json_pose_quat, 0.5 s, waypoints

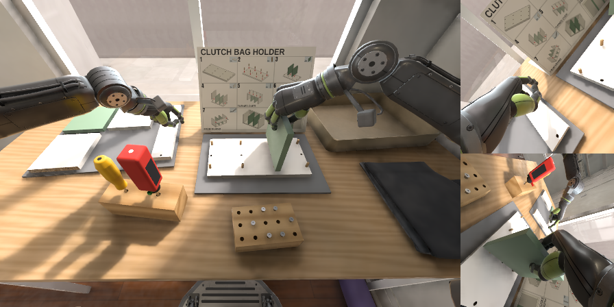R 485 -136 158, 39 7 -92, -7 100 5, 11, tips 15 31 124, 24 58 126, 6 58 125, -10 44 56, -22 42 51. L 540 205 85, 0 0 -100, -94 34 0, 0, tips 33 -78 95, 29 -110 121, 5 -40 64, -10 -37 59, -22 -37 55. Base. Head 0 47. Camera 102 0 451, 68 0 -74, 0 -100 0
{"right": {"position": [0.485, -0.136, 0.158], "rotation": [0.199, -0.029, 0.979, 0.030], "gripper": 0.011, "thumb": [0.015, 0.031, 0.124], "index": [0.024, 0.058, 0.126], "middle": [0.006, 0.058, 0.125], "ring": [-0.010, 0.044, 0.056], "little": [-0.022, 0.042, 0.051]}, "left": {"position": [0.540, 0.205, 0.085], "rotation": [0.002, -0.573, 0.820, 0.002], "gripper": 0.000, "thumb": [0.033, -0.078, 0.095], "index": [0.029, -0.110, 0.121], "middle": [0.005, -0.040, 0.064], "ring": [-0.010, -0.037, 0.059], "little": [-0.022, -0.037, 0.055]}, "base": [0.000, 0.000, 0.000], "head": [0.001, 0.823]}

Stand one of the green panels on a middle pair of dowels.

{"right": {"position": [0.485, -0.137, 0.159], "rotation": [0.199, -0.013, 0.980, 0.027], "gripper": 0.000, "thumb": [0.017, 0.046, 0.120], "index": [0.023, 0.050, 0.123], "middle": [0.006, 0.051, 0.122], "ring": [-0.010, 0.044, 0.055], "little": [-0.021, 0.041, 0.051]}, "left": {"rotation": [0.001, -0.573, 0.820, 0.001], "thumb": [0.033, -0.078, 0.094], "ring": [-0.010, -0.038, 0.060]}, "head": [-0.001, 0.822]}
